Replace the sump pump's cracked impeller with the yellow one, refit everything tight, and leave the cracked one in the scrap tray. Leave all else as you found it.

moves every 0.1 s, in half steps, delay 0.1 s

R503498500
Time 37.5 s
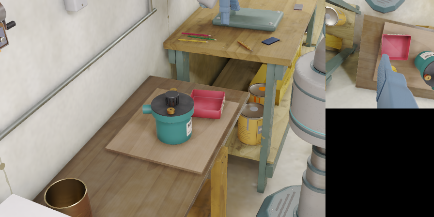C534 R552663642499600500450500414090e631554613

B499503500
B495512500
B489524500
B484536500
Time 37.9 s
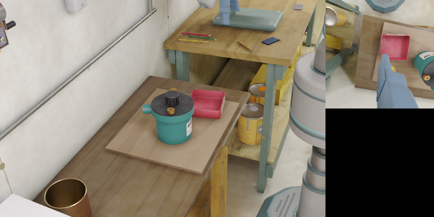C534 R552663640499600500450499414090e631554611

B480545500
B477553500
B474558500
B473561500
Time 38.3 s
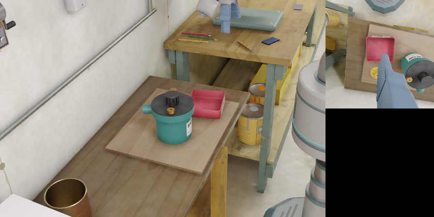C534 R549663618499600500450500414090e629554592

B473561500
B474558501
B477552501
B480544500
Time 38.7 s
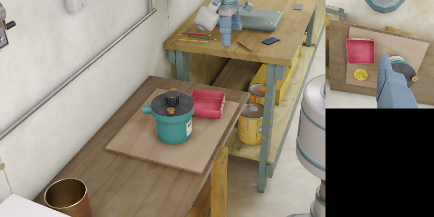C534 R546663588499600500450500413090e626554559

B485535500
B490524500
B495511500
hold
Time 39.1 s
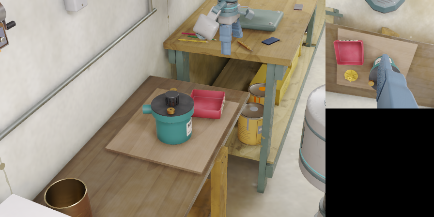C534 R545663577499600500450500413090e624554548

hold
hold
hold
hold
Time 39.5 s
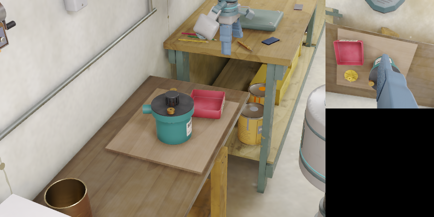C534 R545663577499600500450500413090e624554547

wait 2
R503496500
Re501508499
Re506518497
Re508526497
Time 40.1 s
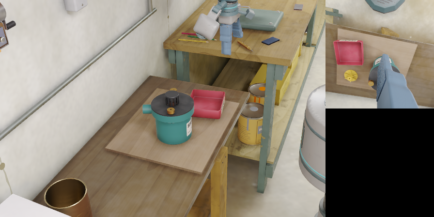C534 R545663577499600500450500413090e625555547

Re511530497
Re511534497
Re508532497
R501498499e506528497
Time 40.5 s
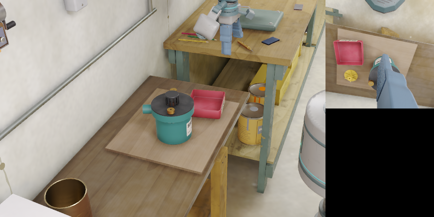C534 R545663577499600500450500413090e628562546

Re503520500
R503500500
hold
hold
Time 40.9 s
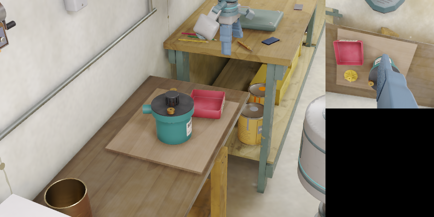C534 R545663577499600500450500413090e629564546

hold
R486498495500504500465
R467498492499508499500
R440500489500516497500
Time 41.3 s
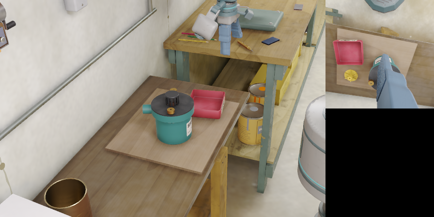C534 R542662576500600500447500415090e626565547

R420502484501522499500
R404504481501526501500
R398508478500528503500
R396514479500530503500
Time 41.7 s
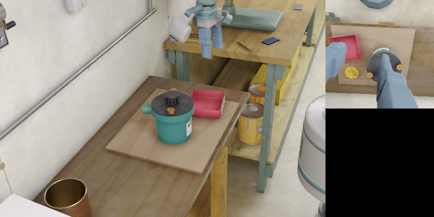C534 R526663574501600500435501424055e614568549

R396520479500530503500
R397530480500532503500
R404540481500534503500
R413554483501536501500
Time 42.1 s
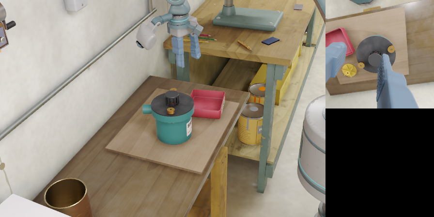C534 R504669569501600500420501441055e595576550

R424566486500538503500
R446576489500534503500
R467576495500528503500
R487562499500520503500
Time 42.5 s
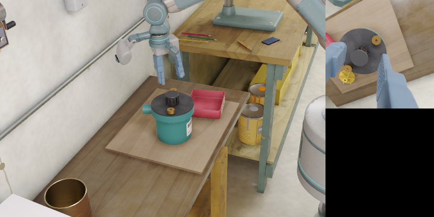C534 R489685566501600500407501465055e577589551

R499542501500512503500
R504518501
hold
R503496500500500500500
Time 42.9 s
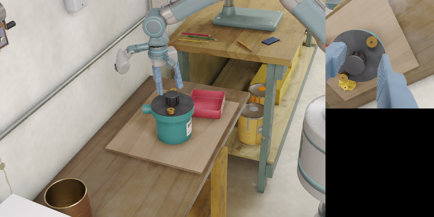C534 R488691566500600500405500470055e575591551

hold
R501498501
R503498503500502500476
R506498503500516500500
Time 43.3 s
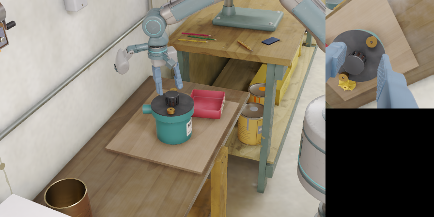C534 R488691566500600500405500470055e575591551

R507496501499534501500
R510496504500558503500
R512498505501576501500
R513500506501588499500
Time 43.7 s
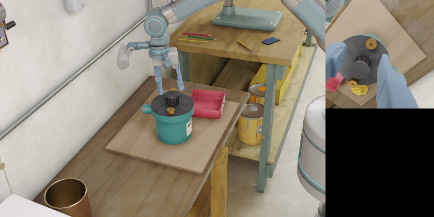C534 R489691567499600500400499508055e576590552

R513502506501594499500
R515504508500598500500
R516506506501598501500
R516510506501598501500
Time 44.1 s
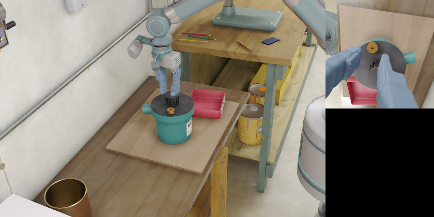C534 R491693568500600500423500563031e577589552

R514516505501596499500
R514526505501588499500
R512534505500576500500
R509534502500550500500
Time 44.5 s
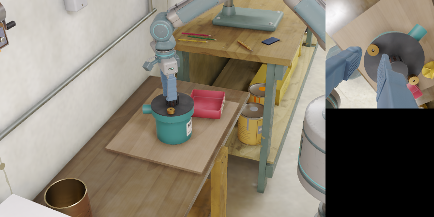C534 R494698569500600500484500599031e577589553

R507530501500524500500
R504516501
hold
R501496501
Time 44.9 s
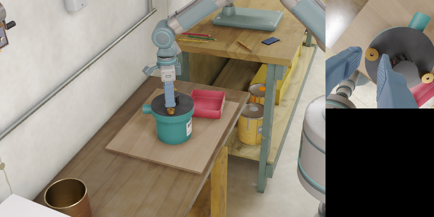C534 R494703569500600500495500600031e576591553

hold
R503500500
R503514500
R504528498
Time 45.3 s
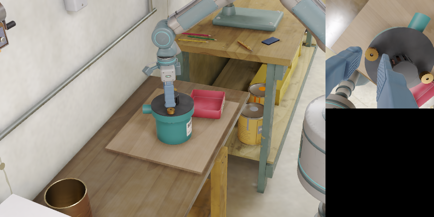C534 R494704569500600500494500600031e575591553

R504538498
R504538498
R504530498
R503518497500500500469
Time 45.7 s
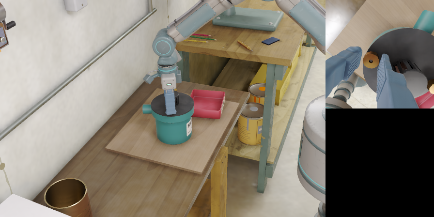C534 R494711569500600500494500600031e573593554

R503508497
R503500497
hold
hold
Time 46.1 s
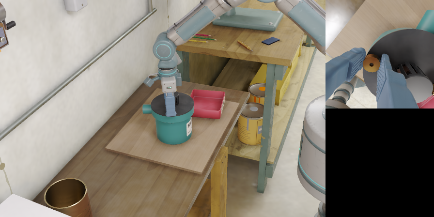C534 R494713568500600501495499600025e572594553

hold
R499498499497470500500
R494498497497438500500
R493498496497406500500
